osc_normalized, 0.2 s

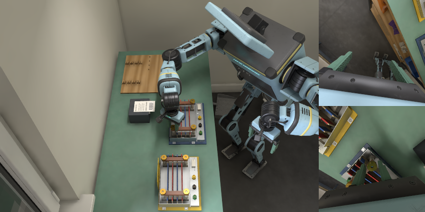R 606 -80 91, 0 0 -100, 26 -97 0, 35. L 429 317 201, -1 -1 -100, 0 -100 1, 110. Base. Camera 1243 713 1445, -38 -53 -76, -76 64 -7

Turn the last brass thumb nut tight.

[0.000, 0.000, 0.000, 0.001, 0.000, 0.664, 0.36, 0.000, 0.000, 0.000, 0.000, 0.000, 0.000, -1.00, 0.000, 0.000, 0.000]
